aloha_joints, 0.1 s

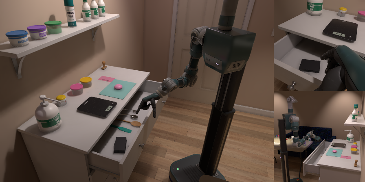R joints -5 12 -26 119 -19 -67 80, 481 -55 996, 37 39 -84, 79 -62 6, 64, tips 15 -7 124, 15 100 125, 6 43 74, -10 40 66, -21 39 60. Torso joints 894. Camera 909 805 1727, -34 -79 -51, -92 40 0
[-0.086, 0.212, -0.451, 2.080, -0.335, -1.163, 1.390, 0.66, 0.015, -0.007, 0.124, 0.015, 0.100, 0.125, 0.006, 0.043, 0.074, -0.010, 0.040, 0.066, -0.021, 0.039, 0.060, 0.894]

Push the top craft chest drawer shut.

[-0.209, 0.217, -0.571, 2.153, -0.593, -1.219, 1.590, 0.66, 0.015, -0.007, 0.124, 0.015, 0.100, 0.126, 0.006, 0.043, 0.074, -0.010, 0.040, 0.066, -0.021, 0.039, 0.060, 0.894]
